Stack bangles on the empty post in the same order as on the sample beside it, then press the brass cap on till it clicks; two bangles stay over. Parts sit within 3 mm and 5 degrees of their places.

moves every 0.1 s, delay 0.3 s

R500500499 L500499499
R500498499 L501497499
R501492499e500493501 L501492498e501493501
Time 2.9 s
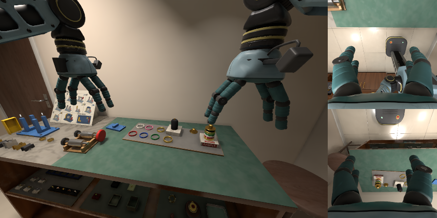C520 R543525307500600500402500518111t519434631i519566631m481566631r481434631e578502246 L442525329500600500598500482112t519566631i519434631m481434631r481566631e413507269 E510520

R501484498e500485500 L501485498e500485500
R501476498e500477501 L500476498e501477501
R500469498e498474502 L500469498e503473502
R500468498e498473502 L500467499e504472502
R500470499e498473502 L501470499e503472502
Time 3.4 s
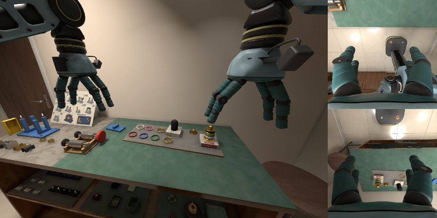C520 R543525306500600500402500518111t519434631i519566631m481566631r481434631e577503246 L442524329500600499598500482112t519566631i519434631m481434631r481566631e413508269 E510520

R501471499e499473502 L501471499e502472501
R501472499e500473501 L501472499e501473501
R501472498e500473501 L500471498e501472501
R500473498e500473500 L500473498e500473501
R500473498e500473501 L500473498e500473501
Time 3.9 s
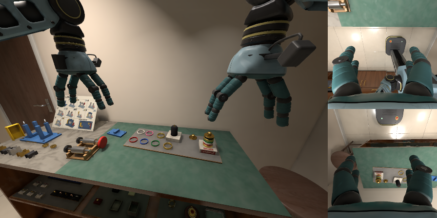C520 R543524307500600500402500518111t519434631i519566631m481566631r481434631e577503246 L442523329500600499598500482112t519566631i519434631m481434631r481566631e414507269 E510520

R500473499e500473501 L501473499e500473501
R501474499e501473501 L501474499e500473501
R501478499e502473499 L501478499e497474500
R501486498e502480499 L500485498e497482500
hold
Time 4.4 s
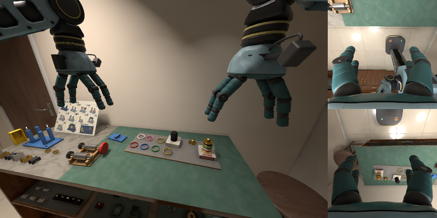C520 R543524307500600500402500518111t519434631i519566631m481566631r481434631e577502246 L442523329500600500598500482112t519566631i519434631m481434631r481566631e414506269 E510520

L500497498
hold
L501499499
hold
hold
B500500499
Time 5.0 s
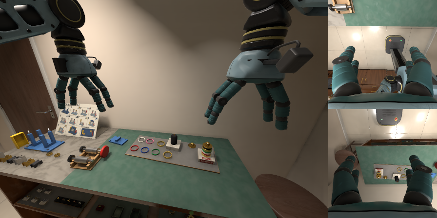C520 R543525306500600500402500518111t519434631i519566631m481566631r481434631e578502245 L442525329500600499598500482112t519566631i519434631m481434631r481566631e413507269 E510520

B502502493
B506504482
B510506469
B513509457
B516511447
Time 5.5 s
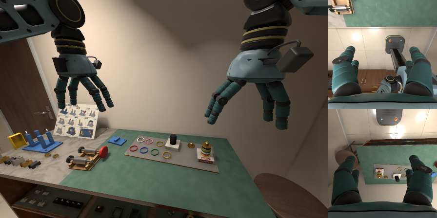C520 R543525307500600500402500518111t519434631i519566631m481566631r481434631e578502247 L442525329500600500598500482112t519566631i519434631m481434631r481566631e413507268 E510520

B519512439
B521514432
B522515427
B523515424
B524515423
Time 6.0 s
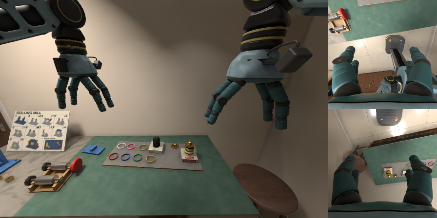C520 R543525307500600500402500518111t519434631i519566631m481566631r481434631e578502246 L442525329500600499598500482112t519566631i519434631m481434631r481566631e413507269 E510520

B524515424
B522514427
B520513433
B518512440
R501499497 B516511449
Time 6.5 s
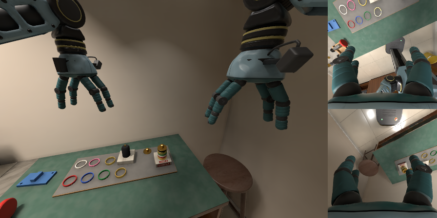C520 R543525306500600500402500518111t519434631i519566631m481566631r481434631e578502246 L442525329500600499598500482112t519566631i519434631m481434631r481566631e413507265 E510520

B513509460
B509506471
B505503483
hold
hold
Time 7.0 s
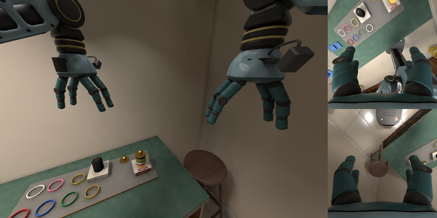C520 R543525306500600500402500518111t519434631i519566631m481566631r481434631e578502245 L442525329500600499598500482112t519566631i519434631m481434631r481566631e413507268 E510520

hold
hold
hold
hold
hold
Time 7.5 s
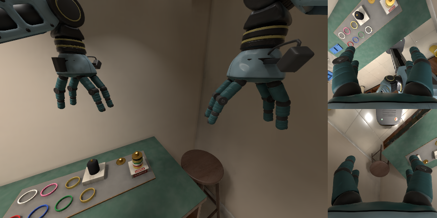C520 R543525307500600500402500518111t519434631i519566631m481566631r481434631e578502246 L442525329500600500598500482112t519566631i519434631m481434631r481566631e413507269 E510520

hold
hold
E514507
E541522
E575540
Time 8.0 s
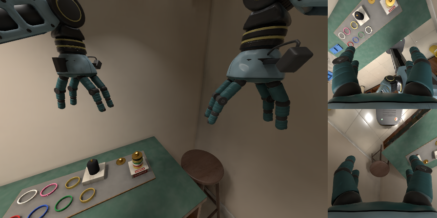C520 R543525306500600500402500518111t519434631i519566631m481566631r481434631e578502246 L442525329500600500598500482112t519566631i519434631m481434631r481566631e413507269 E510520

E604556
E620565
E618565
E600554
E567536
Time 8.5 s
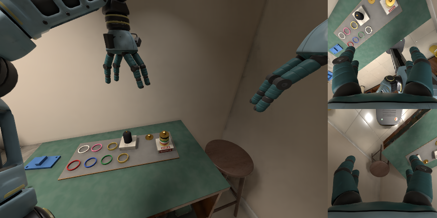C534 R574520280500600500420500560111t519434631i519566631m481566631r481434631e577496210 L493519345500600500580500440112t519566631i519434631m481434631r481566631e440501304 E536534

hold
hold
hold
hold
hold
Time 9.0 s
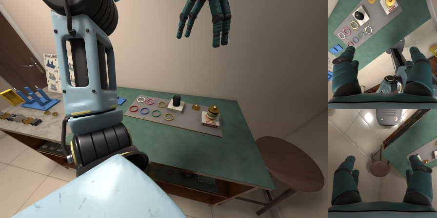C544 R586517258500600500441500581111t519434631i519566631m481566631r481434631e569493190 L527516344500600500559500419112t519566631i519434631m481434631r481566631e465498319 E553544

hold
L497512503500501500500t500498500i500502500m500502500r500497500e494508511
L495527507500502500500t500488500i500512500m500512500r500488500e487518522
L491543512t500488500i500512500m500512500r500488500e480531533
L489554516500502500500t500489500i500511500m500511500r500489500e478540538
L487560519500503500500t500489500i500511500m500511500r500489500e478548539
L487562519t500489500i500511500m500511500r500489500e478549534
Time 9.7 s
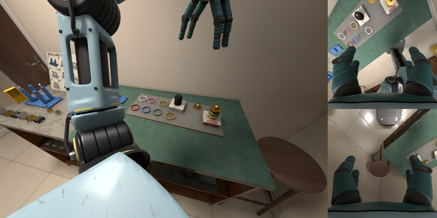C544 R586517257500600500441500581111t519434631i519566631m481566631r481434631e568493190 L527521345499600500558500419103t519559632i519440632m481440632r481560632e461503326 E554544

L487563519500503499500t500489500i500511500m500511500r500489500e480550529
L488563518t500496500i500511500m500511500r500490500
L487563518500502500500t500496500i500504500m500504500r500496500
L487563518500502500500t500496500i500504500m500504500r500496500
L487563518500503500500i500504500m500504500r500495500
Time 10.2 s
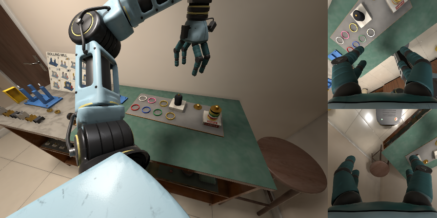C544 R586516257500600500441500581111t519434631i519566631m481566631r481434631e569493189 L521549354500600500555500416068t519542631i519458631m481458631r481542631e452523339 E554544

L488563518500503500500t500489499i500517498m500517498r500483498
L488563519501503500500t500496499i500505499m500505499r500495499
L488564519501503500500t500502500i500498500m500498500r500503500
R500500498 L487563518
L487563518501502499500e489530501
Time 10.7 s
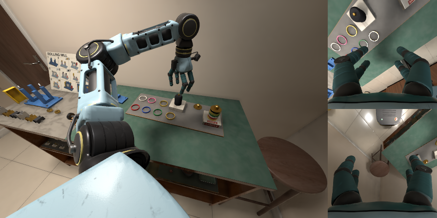C544 R586516257500600500441500581111t519434631i519566631m481566631r481434631e569493189 L517576363499600499552500414047t519533631i519469631m481469631r481530631e445538343 E554544

L488563517501502499500t500501500
L489562516501503499500
L491555513501503500500
L493544509
L496528504
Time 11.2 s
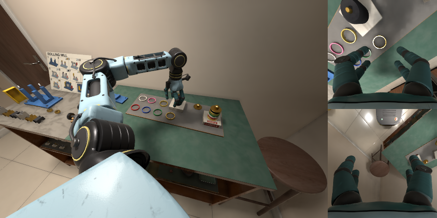C544 R586517257500600500441500581111t519434631i519566631m481566631r481434631e569493189 L512604371500600499549500413059t519538631i519463631m481463631r481538631e441549343 E554544

L498513501501501499500
hold
hold
L500499499500500500500
hold
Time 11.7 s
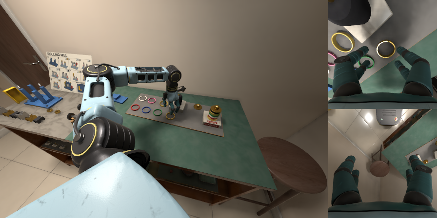C544 R586517257500600500441500581111t519434631i519566631m481566631r481434631e569493189 L510616373500600500547500412059t519538631i519463631m481463631r481538631e440551343 E554544

hold
hold
hold
hold
L500498497
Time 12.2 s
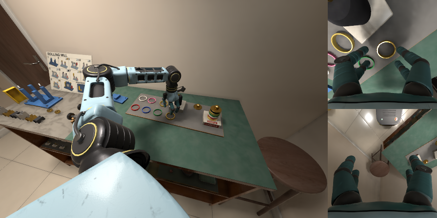C544 R586517257500600500441500581111t519434631i519566631m481566631r481434631e569493189 L510616373500600500547500411059t519538631i519463631m481463631r481538631e441551343 E554544

hold
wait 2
L500507494
L500515490
L499521488
L499523490
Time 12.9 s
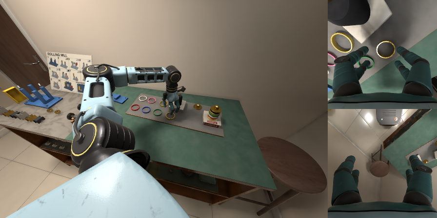C544 R586517257500600500441500581111t519434631i519566631m481566631r481434631e569493189 L510616373500600500547500411059t519538631i519463631m481463631r481538631e440551343 E554544

L499523494
L500521496
L500516498
L500512498
hold
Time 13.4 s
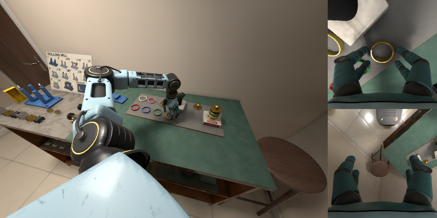C544 R586517257500600500441500581111t519434631i519566631m481566631r481434631e569493189 L510626370500600500547500412059t519538631i519463631m481463631r481538631e441552343 E554544

hold
L499500499
Li500499500m500499500
hold
hold
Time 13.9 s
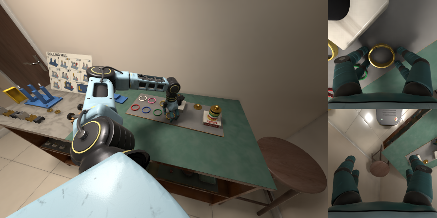C544 R586517257500600500441500581111t519434631i519566631m481566631r481434631e569493189 L510629370500600500547500411059t519538631i519462631m481463631r481538631e441553343 E554544

Lt500488500i500511500m500511500r500488500
hold
Lt500499500i500502500m500502500r500498500
Lt500497499i500507499m500508499r500493499
Lt500493498i500513497m500513497r500489497
Lt500489498i500517496m500517496r500483496
L500494498
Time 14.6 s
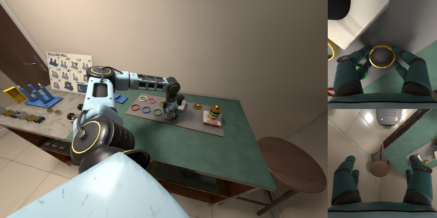C544 R586517257500600500441500581111t519434631i519566631m481566631r481434631e569493189 L510629370500600500547500412043t519530631i519470631m481470631r481530631e441553343 E554544

L500483498t500491498
L501467500500501500500
L502454501500502500500
L505446506500503500500
L508445514500503500500
L514449523500503500500
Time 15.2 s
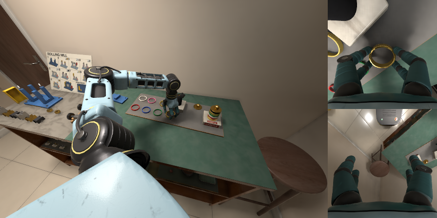C544 R586517257500600500441500581111t519434631i519566631m481566631r481434631e569493189 L511618370500600500545500411042t519529631i519470631m481470631r481529631e440552343 E554544

L520455532500503500500
L524463539500504501500
L526471543
L524482540501504500500
L519496532
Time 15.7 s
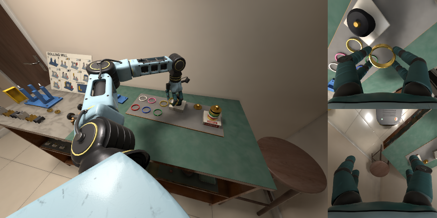C544 R586517257500600500441500581111t519434631i519566631m481566631r481434631e569493189 L516600381500600499542499409042t519529631i519470631m481471631r481529631e449546345 E554544

L513504521502503500500
hold
hold
hold
hold
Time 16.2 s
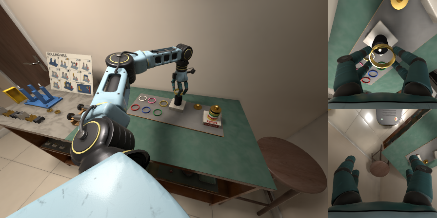C544 R586517257500600500441500581111t519434631i519566631m481566631r481434631e568493189 L524598393500600500538500407042t519529631i519470631m481471631r481529631e462543347 E554544

hold
L500507500
L500515500
L499519500
L499518500
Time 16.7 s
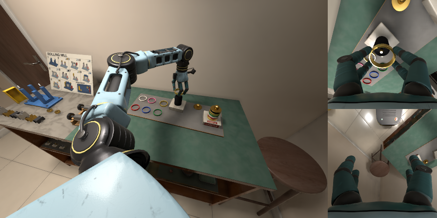C544 R586517257500600500441500581111t519434631i519566631m481566631r481434631e569493189 L524598394500600500538500407042t519529631i519470631m481471631r481529631e463543348 E554544

L499517499
L500518498500500499500
L500523498
L500528498
L499530499
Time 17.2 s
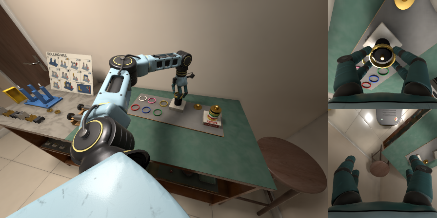C544 R586517257500600500441500581111t519434631i519566631m481566631r481434631e569493189 L524608394500600500538500407042t519529631i519470631m481471631r481529631e463546348 E554544

L499528499
L499523499
L500517498
L500509498
hold
